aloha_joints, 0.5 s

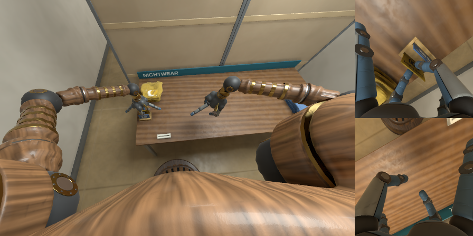R joints 77 80 -116 127 67 -65 40, 501 -307 229, 9 17 -98, 96 25 13, 50, tips 0 -35 179, 146 0 158, 0 35 179, -146 0 158. L joints 37 74 -121 86 74 -59 54, 660 195 72, 0 0 -100, -100 7 0, 15, tips 0 17 179, 141 0 162, 0 -17 179, -143 0 160. Torso joints 546. Base. Camera 100 -12 970, 44 -7 -89, -16 -99 0
[0.652, 1.292, -2.116, 1.505, 1.286, -1.026, 0.944, 0.08, 0.000, 0.017, 0.179, 0.141, 0.000, 0.162, 0.000, -0.017, 0.179, -0.143, 0.000, 0.160, 1.345, 1.390, -2.031, 2.212, 1.164, -1.133, 0.692, 0.26, 0.000, -0.035, 0.179, 0.146, 0.000, 0.158, 0.000, 0.035, 0.179, -0.146, 0.000, 0.158, 0.546, 0.000, 0.000, 0.000]

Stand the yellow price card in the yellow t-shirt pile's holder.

[0.652, 1.292, -2.116, 1.505, 1.286, -1.026, 0.944, 0.00, 0.000, 0.007, 0.179, 0.146, 0.000, 0.158, 0.000, -0.007, 0.179, -0.146, 0.000, 0.158, 1.345, 1.390, -2.031, 2.212, 1.164, -1.133, 0.692, 0.26, 0.000, -0.035, 0.179, 0.146, 0.000, 0.158, 0.000, 0.035, 0.179, -0.146, 0.000, 0.158, 0.546, 0.000, 0.000, 0.000]
